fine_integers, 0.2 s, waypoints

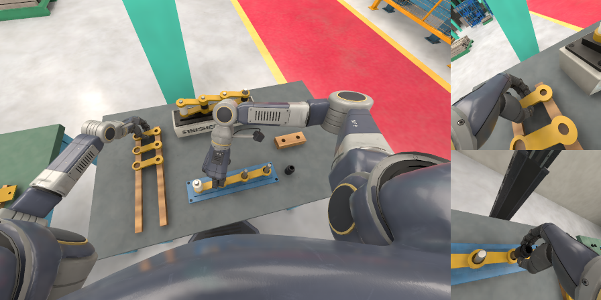R 285 -26 102, -1 0 -100, -91 42 1, 26, tips 15 26 124, 23 66 126, 6 66 125, -10 42 57, -22 42 52. L 566 279 30, 2 -24 -97, -100 -8 0, 22, tips 15 -29 124, 24 -66 125, 7 -66 124, -10 -40 64, -21 -39 58. Base. Head -9 62. Camera 97 -9 660, 46 -7 -88, -16 -99 0
28480,-2625,10160,16830,-26415,-30,2555,1496,2569,12440,2334,6616,12556,617,6632,12526,-1032,4210,5663,-2170,4165,5161,56588,27897,2960,21765,-20060,2652,2219,1547,-2893,12365,2396,-6608,12457,652,-6616,12435,-984,-4008,6378,-2114,-3886,5789,0,0,0,-1575,10835

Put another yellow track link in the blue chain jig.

28472,-2634,8410,16822,-26433,-20,1114,1591,3636,12211,2270,6073,12406,606,6111,12356,-1052,4231,5644,-2096,4081,5229,56612,27905,3008,21761,-20085,2664,648,1945,-6513,10715,2124,-4739,11884,516,-4874,11688,-984,-4007,6091,-2018,-3936,5502,7,1,-1,-1580,10830
